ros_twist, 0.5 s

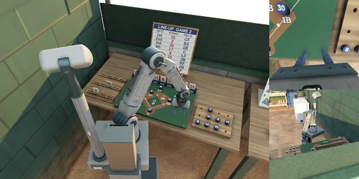R 256 -347 874, -2 1 -100, -24 -97 0, 52. Base. Camera -600 -130 1990, 70 7 -71, 4 -100 -5

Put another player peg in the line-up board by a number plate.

twist: {linear: {x: -0.067, y: -0.199, z: -0.010}, angular: {x: -0.01, y: -0.04, z: 0.00}}
gripper: {position: 0.052}
cmd_vel: {linear: {x: 0.000, y: 0.000}, angular: {z: 0.000}}
